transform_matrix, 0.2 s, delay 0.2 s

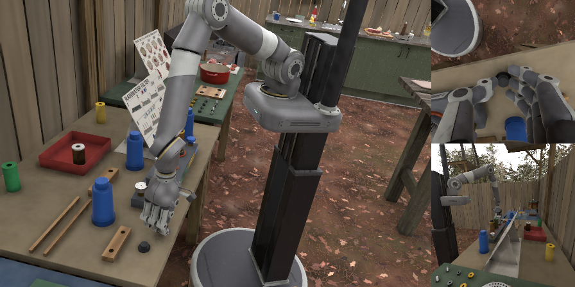R 493 282 47, 0 -1 -100, 63 77 0, 21, tips 0 -22 176, 30 18 177, 0 22 179, -30 17 177. Base. Camera 607 1116 813, -26 -84 -48, -97 23 12
matrix: -0.773 0.635 0.001 0.493 0.635 0.773 -0.007 0.282 -0.005 -0.005 -1.000 0.047; gripper: 0.021; thumb: 0.000 -0.022 0.176; index: 0.030 0.018 0.177; middle: 0.000 0.022 0.179; ring: -0.030 0.017 0.177
base: 0.000 0.000 0.000

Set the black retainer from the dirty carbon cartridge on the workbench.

matrix: -0.773 0.634 0.003 0.493 0.634 0.773 -0.005 0.281 -0.006 -0.002 -1.000 0.033; gripper: 0.006; thumb: 0.000 -0.019 0.174; middle: 0.000 0.016 0.177
base: 0.000 0.000 -0.001
